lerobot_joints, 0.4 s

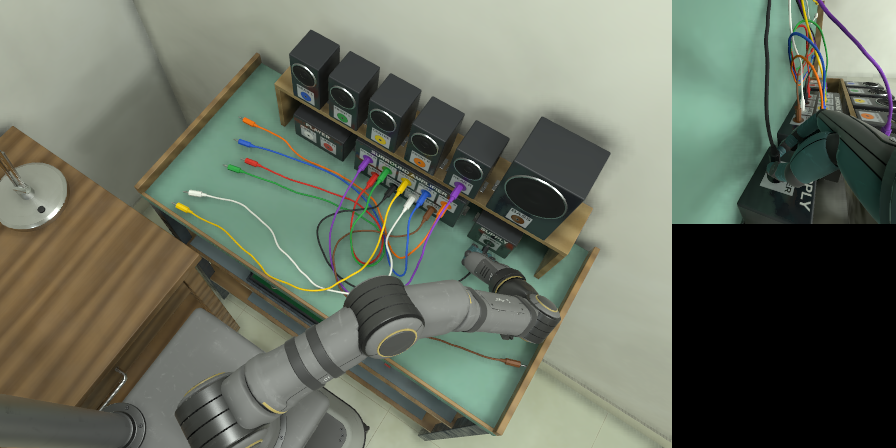R joints 23 65 -24 69 -97 -79 -4, 573 -189 34, 68 6 -73, -4 100 5, 3, tips 12 27 104, 14 48 105, 6 38 54. Torso joints 589. Base. Camera 111 -148 1062, 32 21 -92, 56 -83 0
{"j1.pos": 23.2, "j2.pos": 64.7, "j3.pos": -23.5, "j4.pos": 68.9, "j5.pos": -96.9, "j6.pos": -78.7, "j7.pos": -3.7, "grip.pos": 4, "thumb_x.pos": 11.8, "thumb_y.pos": 27.0, "thumb_z.pos": 104.1, "index_x.pos": 13.6, "index_y.pos": 48.1, "index_z.pos": 105.0, "middle_x.pos": 5.6, "middle_y.pos": 37.7, "middle_z.pos": 54.4, "t1.pos": 589.1, "forward.pos": 0.0, "left.pos": 0.0, "turn_left.pos": 0.0}

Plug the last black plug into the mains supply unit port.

{"j1.pos": 23.3, "j2.pos": 65.9, "j3.pos": -23.3, "j4.pos": 66.5, "j5.pos": -96.8, "j6.pos": -78.5, "j7.pos": -2.3, "grip.pos": 0, "thumb_x.pos": 12.3, "thumb_y.pos": 32.7, "thumb_z.pos": 102.7, "index_x.pos": 14.4, "index_y.pos": 43.0, "index_z.pos": 103.3, "middle_x.pos": 5.6, "middle_y.pos": 37.7, "middle_z.pos": 54.6, "t1.pos": 589.1, "forward.pos": 0.1, "left.pos": 0.0, "turn_left.pos": 0.0}
